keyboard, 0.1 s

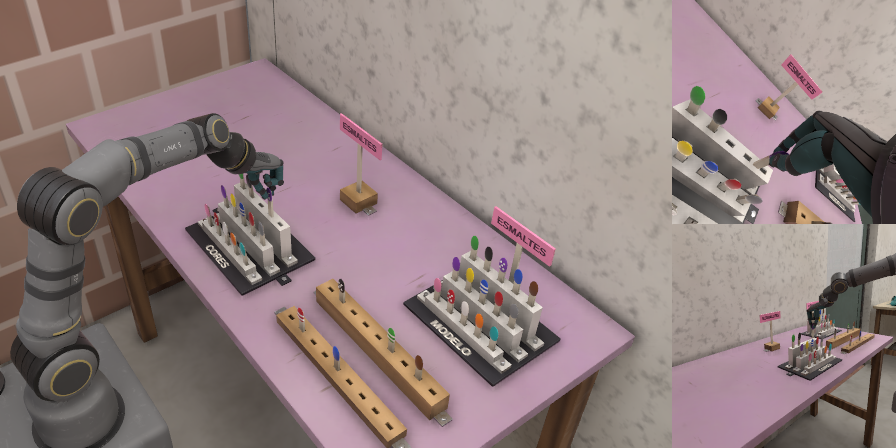R -128 886 1112, 4 100 3, 84 -5 54, 0, tips 13 32 105, 14 45 106, 5 37 55. Base. Camera 1046, 0 66 75, 100 0 0

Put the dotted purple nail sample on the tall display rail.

> a4 f2 w8
